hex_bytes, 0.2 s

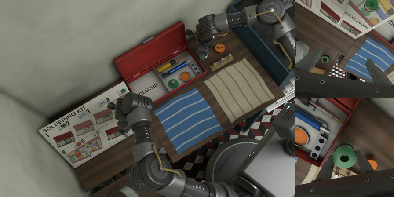R 107 1358 710, 0 100 0, 26 0 96, 52. L -210 1203 310, 0 100 0, 67 0 74, 110. Base. Camera 1428, -12 94 33, 99 13 0

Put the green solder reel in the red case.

93E6287A680080080094F800800800800800800000800800800
